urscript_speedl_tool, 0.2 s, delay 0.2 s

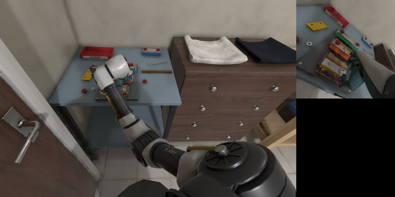R -115 498 540, 0 100 0, -4 0 100, 19, tips 17 23 106, 17 71 107, 6 44 74, -10 41 66, -21 39 59. Base. Head -39 44. Camera 556, 3 73 68, 100 -4 0

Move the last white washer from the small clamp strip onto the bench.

speedl(in_tool([0.004, 0.000, 0.041, 0.00, 0.00, 0.00]), a=5)
rq_move(204)
set_thumb([0.000, 0.000, 0.000])
set_index([0.000, 0.000, 0.000])
set_middle([0.000, 0.000, 0.000])
set_ring([0.000, 0.000, 0.000])
set_little([0.000, 0.000, 0.000])
set_base([0.000, 0.000, 0.00])
set_head([0.00, 0.00])
